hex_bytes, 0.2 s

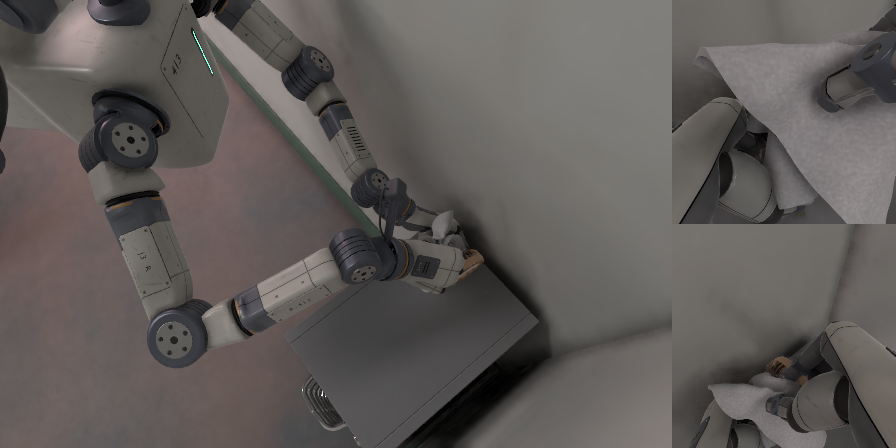R 134 716 254, 25 83 50, 91 -2 -42, 0, tips 15 36 125, 16 54 126, 6 45 63, -10 43 56, -22 42 51. L 163 839 255, 24 64 -73, -96 7 -26, 22, tips 17 -22 124, 15 -72 125, 6 -45 63, -10 -43 56, -22 -41 51. Camera 855, -7 92 39, 100 7 0

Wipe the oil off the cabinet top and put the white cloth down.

75C77B75780587A7EEFFF800800800800800800800800800800800800800800800800800800800800800ED2800800800800800800800800800800800800800800800
